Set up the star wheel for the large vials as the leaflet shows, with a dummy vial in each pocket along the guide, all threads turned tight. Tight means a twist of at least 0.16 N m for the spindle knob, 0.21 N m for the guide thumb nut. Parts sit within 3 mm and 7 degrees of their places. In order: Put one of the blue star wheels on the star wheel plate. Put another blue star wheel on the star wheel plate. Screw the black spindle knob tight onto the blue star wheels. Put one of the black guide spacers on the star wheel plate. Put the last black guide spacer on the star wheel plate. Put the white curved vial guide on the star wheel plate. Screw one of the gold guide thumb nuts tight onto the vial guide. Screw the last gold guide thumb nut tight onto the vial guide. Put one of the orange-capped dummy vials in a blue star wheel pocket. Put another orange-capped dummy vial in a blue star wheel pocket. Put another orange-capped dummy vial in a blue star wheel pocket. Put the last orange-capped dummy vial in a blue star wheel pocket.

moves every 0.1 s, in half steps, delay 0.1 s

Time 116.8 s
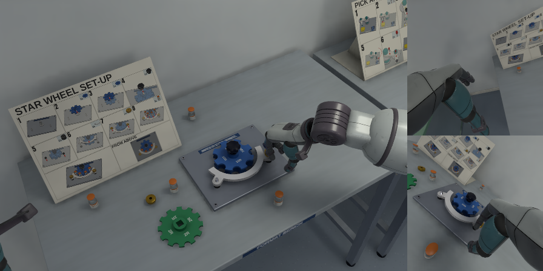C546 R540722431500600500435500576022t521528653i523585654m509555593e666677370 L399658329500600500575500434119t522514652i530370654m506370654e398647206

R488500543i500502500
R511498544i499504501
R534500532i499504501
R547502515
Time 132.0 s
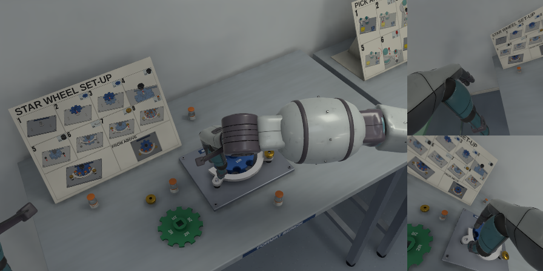C546 R494709418501600501459500591023t521528653i522588655m508554592e621661395 L399658329500600500575500434119t522514652i530370654m506370654e398646206

R409518489499464503500
R408520491499464503500
R407522492498466501500
R412520494499466503500e438500512
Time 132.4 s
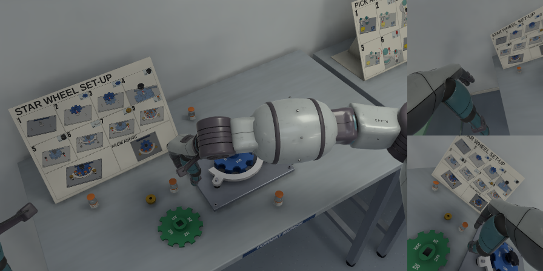C546 R474713415501600500436501577023t521528653i522588655m508554592e607661398 L399658329500600500575500434119t522514652i530370654m506370654e398647206

R432518497499468503500e456500506
R453514498501472502500t500499500e472502504
R463516500501482502500
R463520500
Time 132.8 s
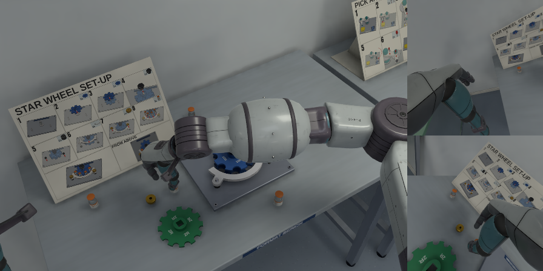C546 R458717413502600500419501559023t521528653i522588655m508554592e596661400 L399658329500600500575500434119t522514652i530370654m506370654e398647206

R472522499
R484520500
R496512500
hold
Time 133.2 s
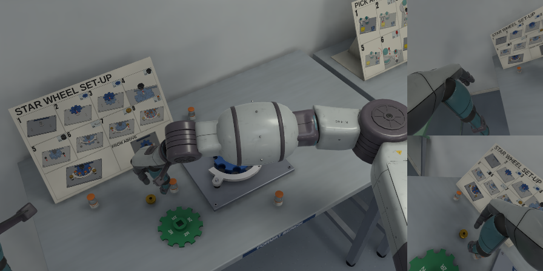C546 R452721413501600500418501557023t521528653i522588655m508554592e590663401 L399658329500600500575500434119t522514652i530370654m506370654e398647206

hold
hold
hold
R489512492
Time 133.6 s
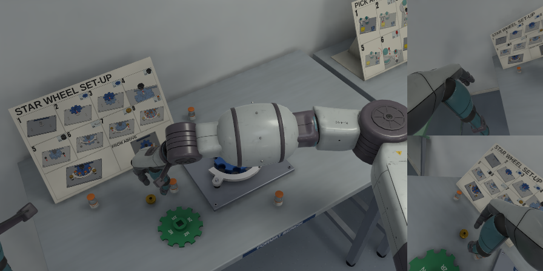C546 R452722413501600500418500557023t521528653i522588655m508554592e590663401 L400658329500600500575500434119t522514652i530370654m506370654e398647206

R481524486
R481534486
R485536490
R494530497
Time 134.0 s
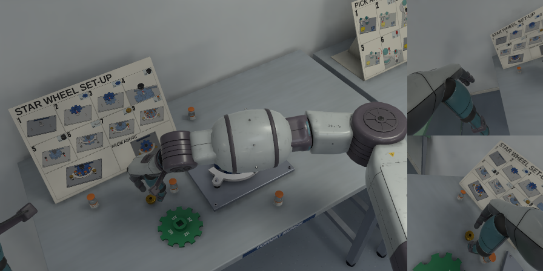C546 R449727411501600500418501557023t521528653i522588655m508554592e587665401 L399658329500600500575500434119t522514652i530370654m506370654e398647206

R500522500t501502500i500499500e500502500
R502514499t500505500i500496500
R499506498
R500504500t500505500i500496500
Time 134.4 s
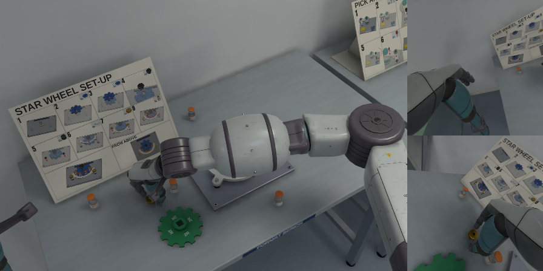C546 R449732410501600500418501557020t521530653i522586655m508554592e586666401 L400658329500600500575500433119t522514652i530370654m506370654e398646206

R498502501t500504500i500496500
Rt500504500i500496500
R500500500t500504500i501495500
Rt500498500i501495500
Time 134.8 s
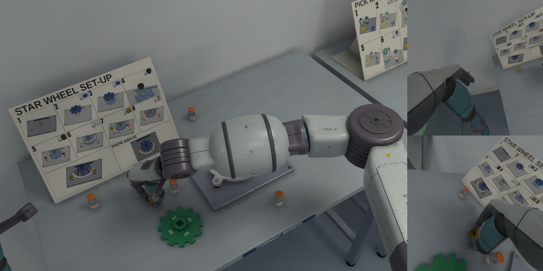C546 R448732410501600500418501557013t521535653i523582655m508554593e586666401 L399658329500600500575500434119t522514652i530370654m506370654e398647206

Rt500504499i500495499
Rt501510497i501491497m500500496
Rt502517496i502487496
Rm500500496
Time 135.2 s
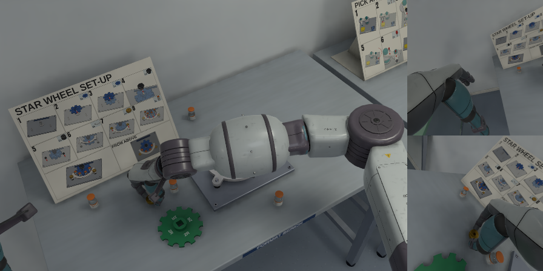C546 R448732410501600500418500557012t521535653i523580654m508555591e586666401 L399658329500600500575500434119t522514652i530370654m506370654e398647206

Rm500500496
Ri502487496m500500496
Rm500500496
R500496500m500500496
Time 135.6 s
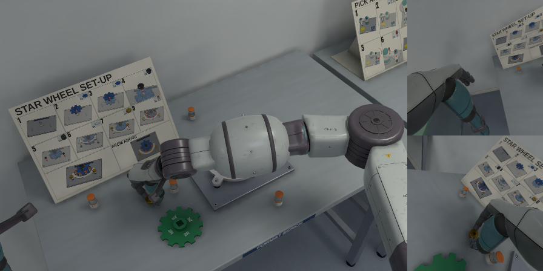C546 R448732410501600500418500557011t522536653i523580654m509555585e586666401 L399658329500600500575500434119t522514652i530370654m506370654e398647206

R504482500
R513464502m500500496
R533444507498496501500
R557434512498494501500e562480496
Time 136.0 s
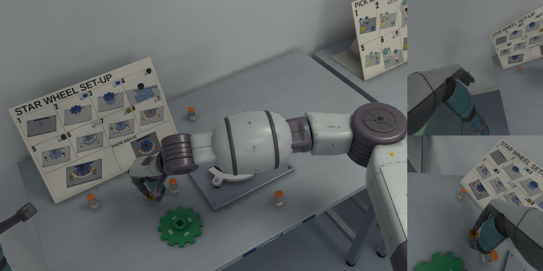C546 R450727411501600500418500557011t522536653i523580654m509555581e587665401 L399658329500600500575500434119t522514652i530370654m506370654e398647206

R578440516500494500500m500501498e580482492
R590452519500492500500e593494490
R596466520498492501500e598504482
R598480521497492499500e594508480
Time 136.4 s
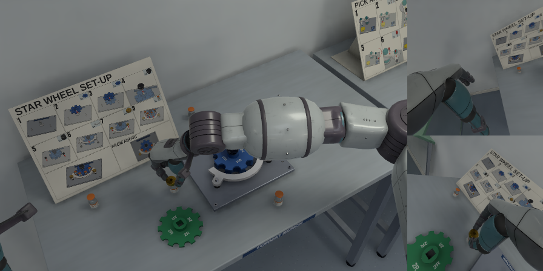C546 R468715414499600501415499552011t522536653i523580654m509556579e604662399 L400658329500600500575500433119t522514652i530370654m506370654e398647206

R598494521499490498500e595514477
R596504520499490498500e588518474
R580512517499492498500e573516475
R562516513499494498500
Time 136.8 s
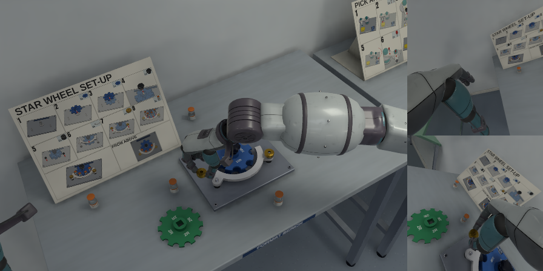C546 R489713419499600501411499546011t522536653i523580654m509556579e625665394 L400658329500600500575500434119t522514652i530370654m506370654e398647206

R539518508
R522516506
R508512502
R503508501
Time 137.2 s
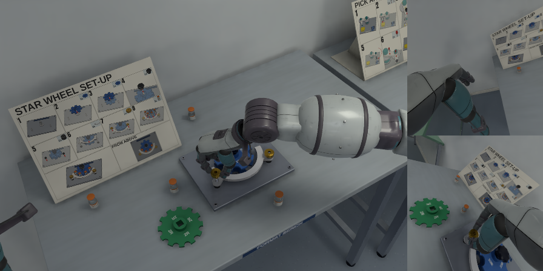C546 R496717420500600500411500545011t522536653i523580654m509556579e633668391 L399658329500600500575500434119t522514652i530370654m506370654e398647206

hold
hold
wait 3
R500502500
R500506500499500498500
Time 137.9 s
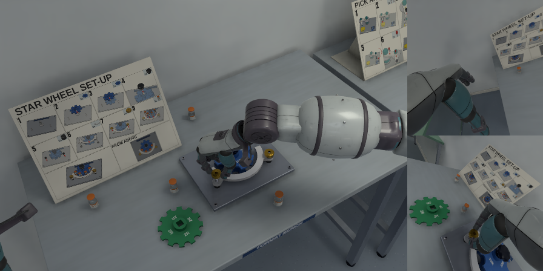C546 R496718420500600500411500545011t522536653i523580654m509556579e634668391 L399658329500600500575500434119t522514652i530370654m506370654e398647206

R502508499
R500510500
R500510500
R500510500
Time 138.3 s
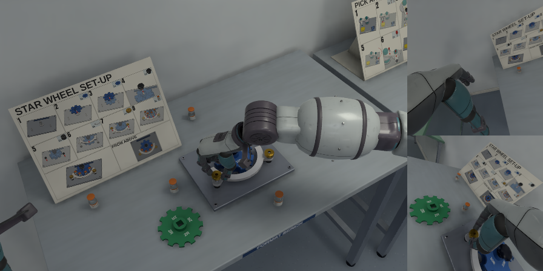C546 R496720420501600500411501545011t522536653i523580654m509556579e633668391 L399658329500600500575500434119t522514652i530370654m506370654e398647206

R500510500
R500510500
R500506500
hold
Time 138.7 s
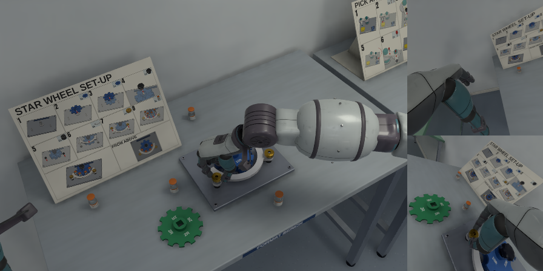C546 R496722420501600500411501545011t522536653i523580654m509556579e633669391 L399658329500600500575500434119t522514652i530370654m506370654e398647206

hold
R502500499t501507498i501493498
Rt500499500i500499500
R503500498i500501500
R507500496t500499500
R508500493501500502500t500499500
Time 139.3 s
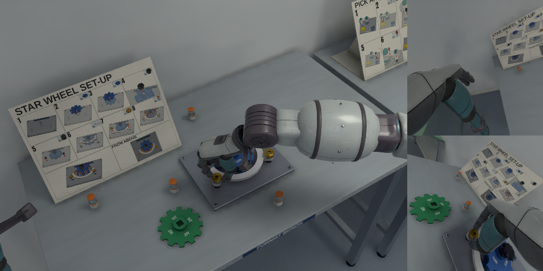C546 R497722420501600500411501545014t522535653i523583655m509556579e634669391 L399658329500600500575500434119t522514652i530370654m506370654e398647206

R511500496499500503500t500498500i500499499
R524500507t500495500i500501499m500500501
R540502514t500493500i500501499m500499506
R550502504i500499499m500498509
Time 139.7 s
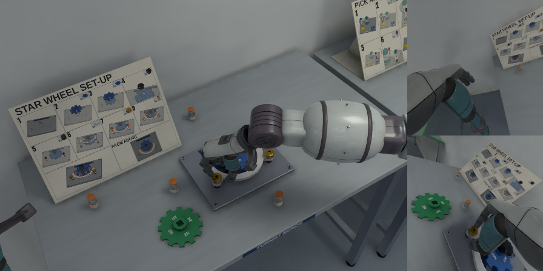C546 R500722421500600500410500544021t522532653i522591655m509556579e637670389 L399658329500600500575500434119t522514652i530370654m506370654e398647205

R549500485m500498509
R532500464m500500507
R510500451i501494500m500501505
R481500453i500496500m500500503
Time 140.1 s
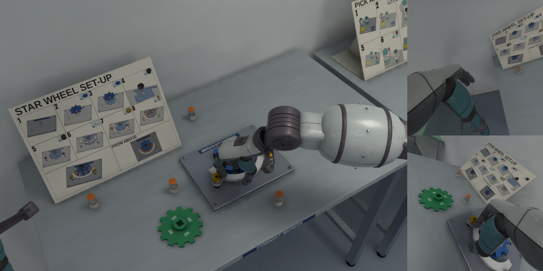C546 R509722417499600500411499545023t521528653i522589654m509554590e646672385 L400658329500600500575500433119t522514652i530370654m506370654e398647206

R462502468m500500502
R453504494e458486523
R454502516i499504501e458484523
R470500537i499505501
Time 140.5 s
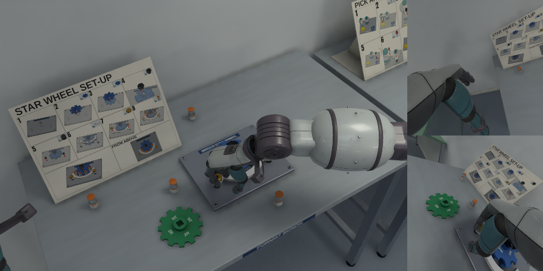C546 R501722412500600500410500545020t521528653i523583654m509554592e641670387 L399658329500600500575500434119t522514652i530370654m506370654e398646205

R490500549i499507501
R517500548i498506501m500500501
R539502533
R550500507
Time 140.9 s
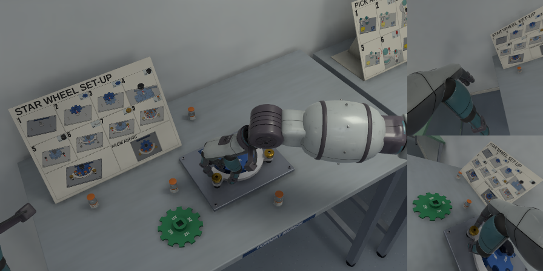C546 R501722421500600499410500544025t521528653i522592655m509554593e637669389 L399658329500600500575500434119t522514652i530370654m506370654e398647205

R546500484
R528500464i500496499
R508500452i501494499
R481500453i501494499
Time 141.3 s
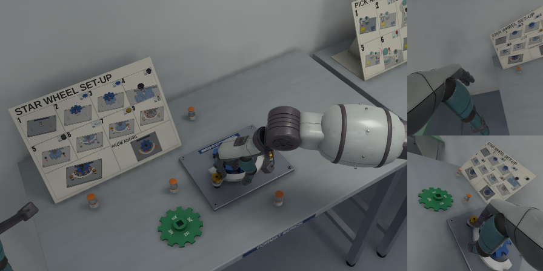C546 R509722417499600500411499546024t521528653i522591655m509554593e646671385 L400658329500600500575500433119t522514652i530370654m506370654e398647206

R461502467i500499500
R450502491
R451502515i499504500e455486525
R468502536
